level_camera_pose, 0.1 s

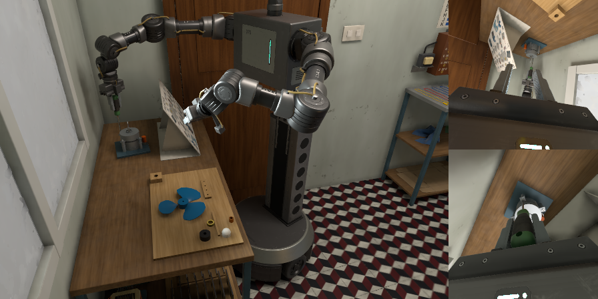R -529 617 1435, 0 100 0, 50 0 87, 33. L -125 515 1069, -45 62 64, -82 0 -57, 40. Base. Camera 842, -1 52 86, 100 2 0
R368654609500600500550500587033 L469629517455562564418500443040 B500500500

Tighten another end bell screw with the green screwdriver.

R367655609500600500588500547020 L468629517455562565418500443040
